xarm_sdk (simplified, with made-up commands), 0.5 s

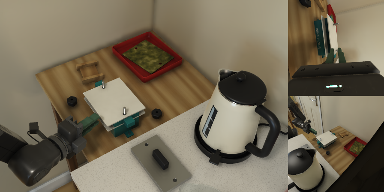R 373 -318 102, 60 -78 -18, 5 -19 98, 13. Camera -223 -273 838, 65 -21 -73, -28 -96 3
arm.set_servo_cartesian([372.9, -318.4, 102.4, 100.2, -4.3, 36.6])
arm.set_gripper_position(99)

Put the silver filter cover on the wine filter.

arm.set_servo_cartesian([322.3, -363.8, 140.6, 126.7, 6.6, 48.7])
arm.set_gripper_position(307)
